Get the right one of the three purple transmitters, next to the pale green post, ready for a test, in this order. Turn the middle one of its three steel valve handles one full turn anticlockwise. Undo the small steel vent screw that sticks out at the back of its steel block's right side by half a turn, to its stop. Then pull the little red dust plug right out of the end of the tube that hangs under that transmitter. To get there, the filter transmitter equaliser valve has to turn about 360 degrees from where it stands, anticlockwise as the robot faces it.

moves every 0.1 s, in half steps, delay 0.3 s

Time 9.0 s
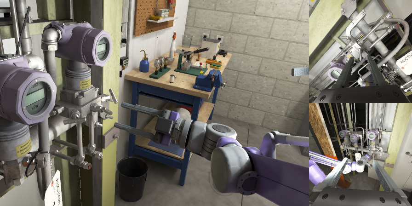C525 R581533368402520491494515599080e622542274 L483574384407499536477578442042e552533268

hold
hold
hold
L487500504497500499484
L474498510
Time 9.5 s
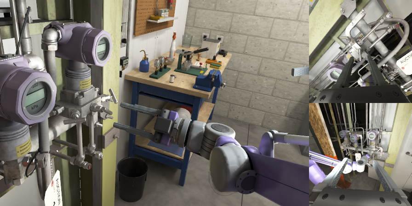C525 R581533367402520491494515599080e622542274 L483574384407500536478578442042e552533269

L465498515498500501500
L463498515498500501500
L470498512
L479498508498500501500
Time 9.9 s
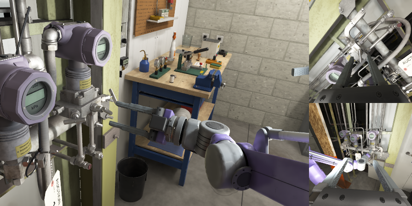C525 R581533367402520491494515599080e622542274 L479574386407500535478577441034e552533270

hold
L496500502
hold
hold
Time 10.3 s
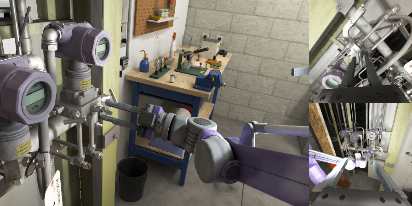C525 R581533367402520491494515599080e622542274 L473573388406500535477576440026e552532274

L502500499500500500474
hold
hold
hold
L501498502505500497500
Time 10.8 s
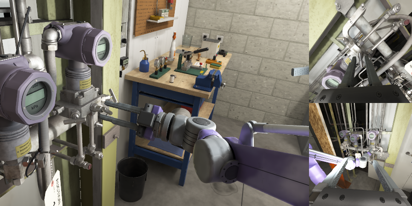C525 R581533367402520491494515599080e622542274 L473573388406500535477576440026e552532274

L501498502533500486500
L501498502566500475500
L501498502589500468500
L501498502600500463500
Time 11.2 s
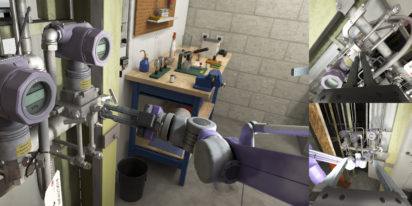C525 R581533367402520491494515599080e622542274 L473573388406500535478578441011e552532274

L501498502604500463500
L501498502606500462500
L501498502605500461500
L501498502604500461500
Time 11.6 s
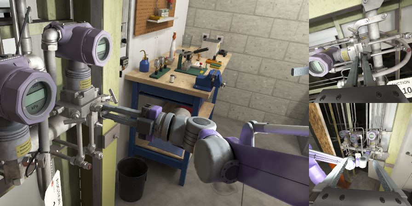C525 R581533367402520491494515599080e622542274 L473574388407501535499600495011e553533274

L501496502604498461500
L501496502604498461500
L501496502604498461500
L501496502604500461500
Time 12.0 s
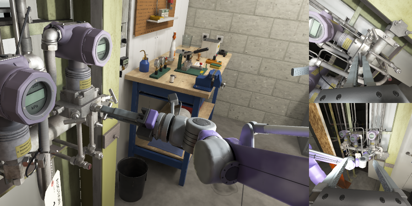C525 R581533367402520491494515599080e622542274 L473574388407501536528563572011e553533274

L500496500604500461500
L500496500604498461500
L500496500596498465500
L500496500583498469500
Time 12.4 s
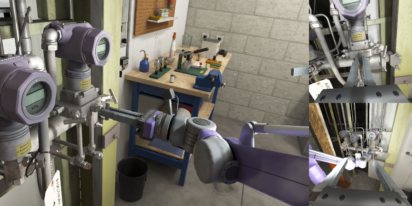C525 R581533367402520491494515599080e622542274 L473574388407501536536486592011e553533274

L500496500551500482500
hold
hold
hold
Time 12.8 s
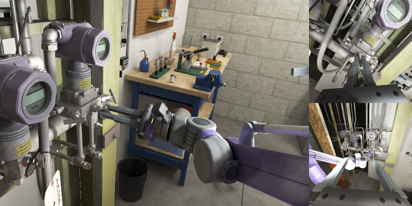C525 R581533367402520491494515599080e622542274 L473574388407501536525429566011e553532274

L500496500501500502540
L500496500501500502540
L499498498500500500540
L499502498500500500535
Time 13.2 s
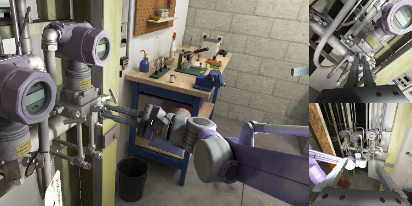C525 R581533368402520491494515599080e622542274 L473574388407501536522424560011e553532274

L500502500
hold
hold
hold
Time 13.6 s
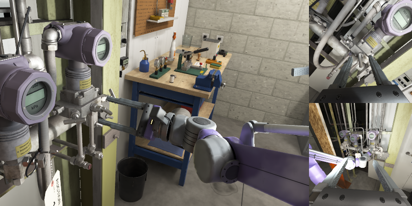C525 R581533367402520491494515599080e622542274 L473573388407500536523424560057e553532274

L500500500481500507500
L500500500448500521500
L500500500422500531500
L500500500406500536500
L500500500398500538500
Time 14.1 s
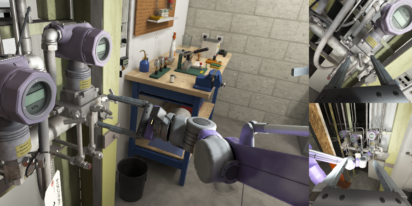C525 R581533367402520491494515599080e622542274 L473573388407500536524427564064e553532274

L500500500396500539500
L500500500396500539500
L500500500396500539500
L500498500396500539500
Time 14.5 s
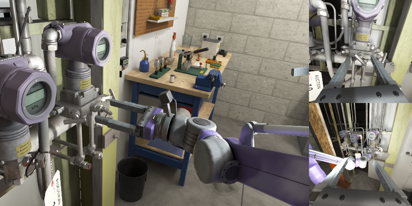C525 R581533367402520491494515599080e622542274 L473573388407500536535490593064e552532274

L500498500396502539500
L500500500396502539500
L500500500396500539500
L500500500397500540500
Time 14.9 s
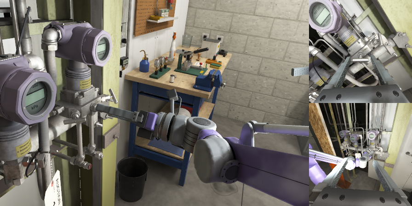C525 R581533367402520491494515599080e622542274 L473573388406500535527566570064e552532274

L500500500396500539500
L500500500402500536500
L500500500410502534500
L500500500432502526500
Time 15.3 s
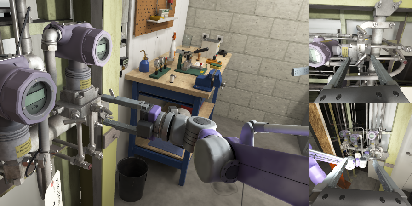C525 R581533367402520491494515599080e622542274 L473573388407500536501600502064e552532274

L500500500468500511500
hold
hold
L500500500500500500460
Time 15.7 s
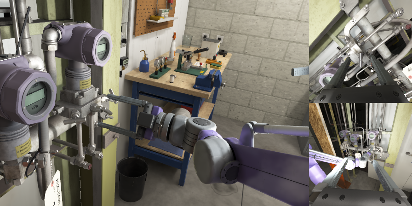C525 R581533367402520491494515599080e622542274 L473573388407500536478579442064e553532274

L500500500500500500460
L500500500500500500460
L500500500500500500460
L500500500500500500460
L500500500501500502467
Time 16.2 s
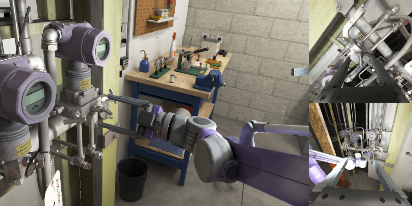C525 R581533367402520491494515599080e622542274 L473573388407501536477576439062e553532274

hold
L501498502500500500500
L501498502505500497500
L501498502536500487500
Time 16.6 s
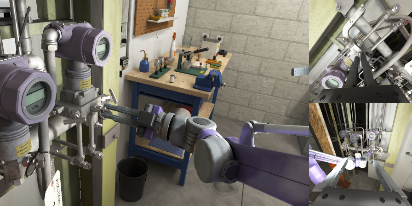C525 R581533367402520491494515599080e622542274 L473574388407500536477576439010e553532274

L501498502569500473500
L501498502592500465500
L501498502600500463500
L501498502604500461500
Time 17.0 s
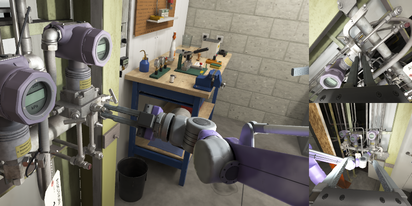C525 R581533367402520491494515599080e622542274 L473574388407500536480583448011e553532274

L501498502605498461500
L501498502604498461500
L501498502604498461500
L501498502604498461500
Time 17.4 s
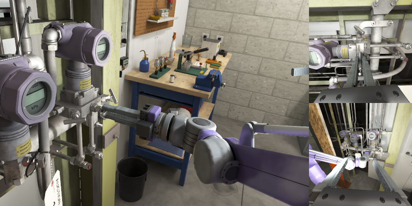C525 R581533367402520491494515599080e622542274 L473574388407501536507598516011e553533274

L501496502604498461500
L501496502605498461500
L500496500605498461500
L500496500604500461500
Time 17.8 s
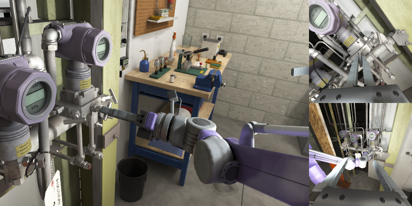C525 R581533367402520491494515599080e622542274 L473574388407501536531554578011e553532274

L500496500602500462500
L500496500596498465500
L500496500585498468500
L500496500553498481500
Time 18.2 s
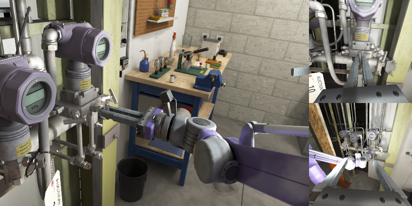C525 R581533368402520491494515599080e622542274 L473574388407501536535475590011e553533274

hold
hold
hold
L500498500501500502512
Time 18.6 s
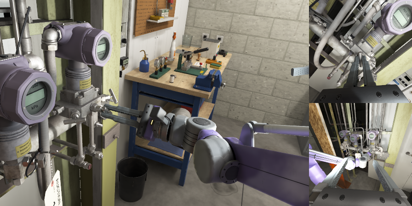C525 R581533367402520491494515599080e622542274 L473574388407501536522422559011e553532274

hold
hold
L500498500
L500500500500500500500
hold
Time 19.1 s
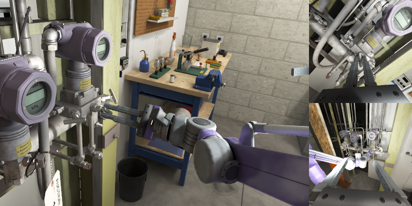C525 R581533367402520491494515599080e622542274 L473573388407500536522422559020e552532274

L507500497
L523500491
L537500489487498502500
L548498493466494507500
L546494503447492510500
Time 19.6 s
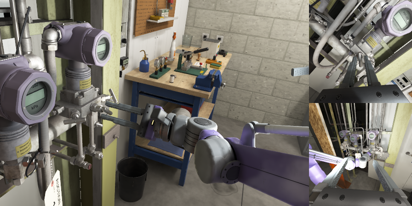C525 R581533367402520491494515599080e622542274 L474573388407500536522422559023e553532274

L536492514436492511500
L523490525431492509500
L516488532428490508500
L512486539427490504500
